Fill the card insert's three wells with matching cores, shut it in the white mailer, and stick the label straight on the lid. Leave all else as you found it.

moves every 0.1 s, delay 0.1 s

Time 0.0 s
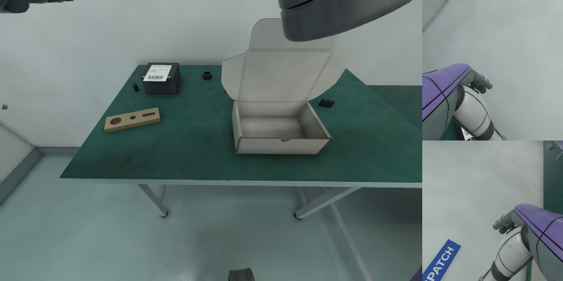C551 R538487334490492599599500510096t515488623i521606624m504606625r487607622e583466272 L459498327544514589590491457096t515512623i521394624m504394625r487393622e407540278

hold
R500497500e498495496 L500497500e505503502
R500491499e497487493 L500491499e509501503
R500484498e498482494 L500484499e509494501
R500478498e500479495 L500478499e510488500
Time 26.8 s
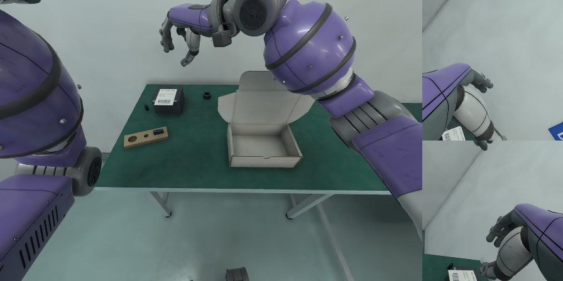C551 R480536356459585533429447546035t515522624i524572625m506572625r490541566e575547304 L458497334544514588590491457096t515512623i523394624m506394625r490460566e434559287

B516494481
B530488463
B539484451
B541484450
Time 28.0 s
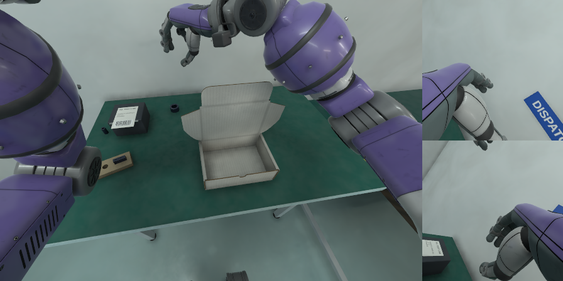C551 R479536356459585533429448546035t515522624i524572625m506572625r490541566e575547304 L458497334544514588590491457096t515512623i523394624m506394625r490460566e434559287

hold
L501511504500501502500t500496501i501507501m500504500e491509492
L502524509500503504500t500491501i501513501m500509500e485521483
L499537514500506508500t500489501i500514501m500512500e480535471
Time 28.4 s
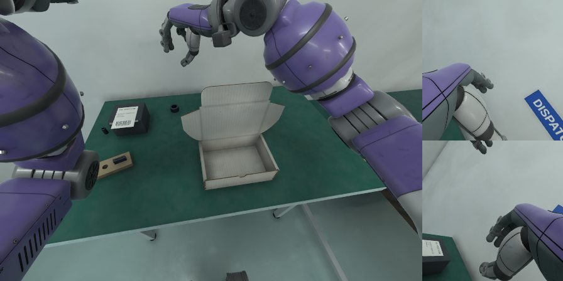C551 R479536356459585533429447546035t515522624i524572625m506572625r490541566e575547304 L458500335545515588589493456096t515510624i524399625m506396625r490460566e432560286

L496546519501509513500t500487500i500512500m500512500e474541459
L493553525500512518500t500488500i500512500m500512500e467537451
L492554527500515521500t500487500i500511500m500512500e463524451
L496554529499520524500t500493500i500504500m500511500e460510456
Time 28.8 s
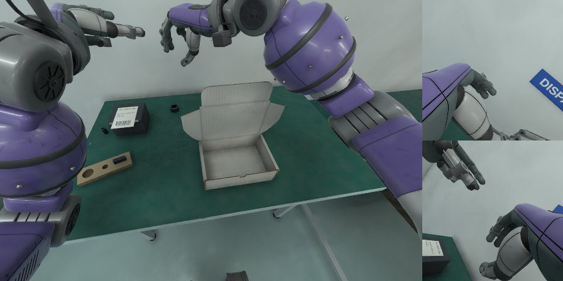C551 R480536356459585533429447546035t515522624i524572625m506572625r490541566e575547304 L457521344553526581581511443067t515495624i524415626m506411625r490460566e422575270

L500556532499525527500t500494500i500503500m500505500e459495465
L506554531499528527500t500499500m501500500e462480481
L511555530498531529500t500491499i500506499m500503499r500500499e467470495
L515550527501530529500t500499500i500501500m500502500r500500499e478467509
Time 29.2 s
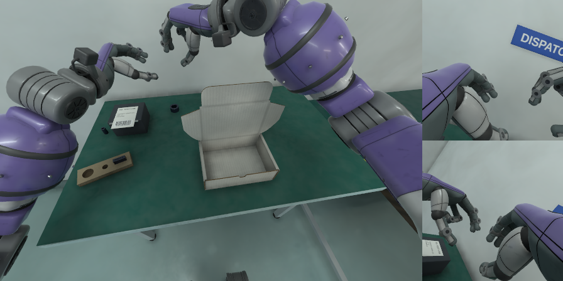C551 R480536356459585533429447546035t515522624i524572625m506572625r490541566e575547304 L459546356564551558545536418055t515488624i524420626m506418625r490460566e405574256

L519549525504530529500t500494500i500503500m500504500
L522547520508528528500t500502500i500498500m500500501r500500501
L523542516512527527500t500501500r500500501
L527542514509528529500i500498500m500499500
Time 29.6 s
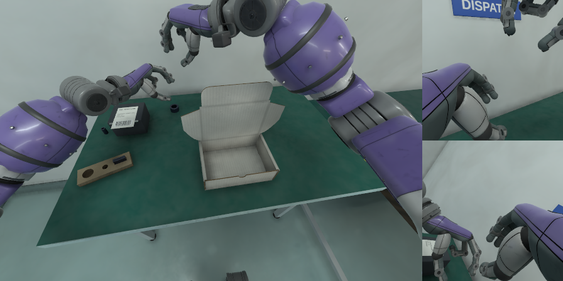C551 R479536356459585533429448546035t515522624i524572625m506572625r490541566e575547304 L468567364558573536490550414048t515484624i524422625m506421625r490460566e399561262

L528539513504529530500
L530537509498530530500
L528535505493529529500
L525531503491528528500
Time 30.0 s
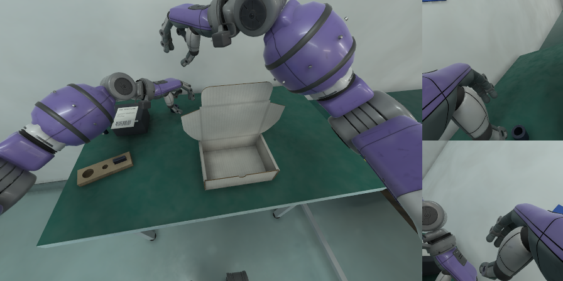C551 R479536356459585533429448546035t515522624i524572625m506572625r490541566e575547304 L479585368534592518436536432050t515486624i524420625m506420625r490460566e409554277

L521527501492526526500
L513521500494520520500
L507515500497513514500
L502508500499507508500
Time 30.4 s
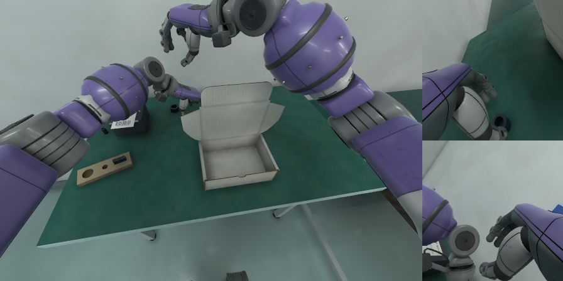C551 R479536356459585533429448546035t515522624i524572625m506572625r490541566e575547304 L485596368505600500410504457051t515486624i524420625m506420625r490460566e431547291

L500503500
hold
hold
L498507506t500498500i500502500m500502500
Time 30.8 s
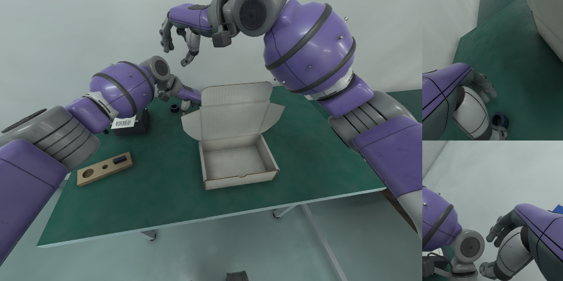C551 R479536356459585533429447546035t515522624i524572625m506572625r490541566e575547304 L485598367500600500408500460051t515486624i524420625m506420625r490460566e436546292

L497513511t500495500i500505500m500505500
L499517509
L499517504t500499500i500501500m500502500
L499511501t500496500i500502500m500502500r500500499
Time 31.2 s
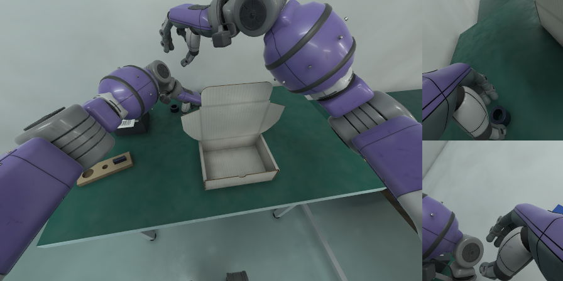C551 R479536356459585533429448546035t515522624i524572625m506572625r490541566e575547304 L485603371500600500408500460042t515482624i524425625m506424625r490460566e442546294

Lt500499500i500502500m500502500
Lt500497500
Lt500493499i499504499m500505499r500500498
Lt500496500i500504500m500505500r500500501
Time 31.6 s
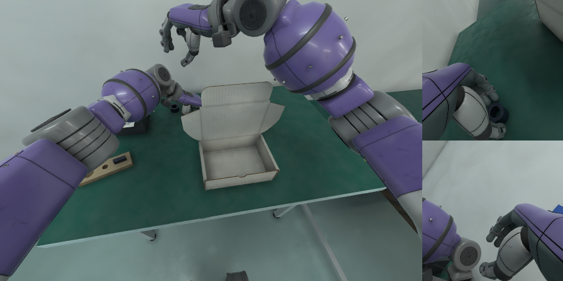C551 R479536356459585533429447546035t515522624i524572625m506572625r490541566e575547304 L484605371500600500408500460038t515480624i524427625m506426625r490460565e444547294

Lt500497500i500504500m500505500r500500501
Lt500498501i500503501m500504501
Lt500497500i500504500m500505500
Lt500496500i500505500m500505500
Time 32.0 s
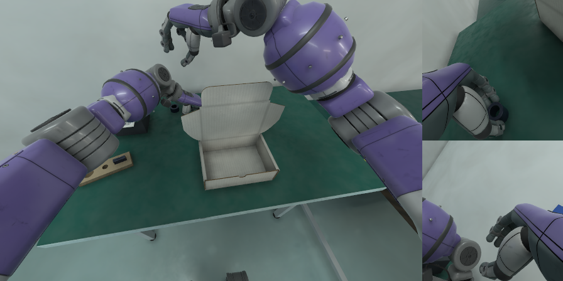C551 R479536356459585533429447546035t515522624i524572625m506572625r490541566e575547304 L484605371500600500408500460029t515476624i523431626m506432625r490460566e444547294

Lt499500500i500506500m500506500
Lt500497499i500501499m500501499
Lt501491498i499503499m500502498r500500498
Lt502484496i499504498m500504497r500500497
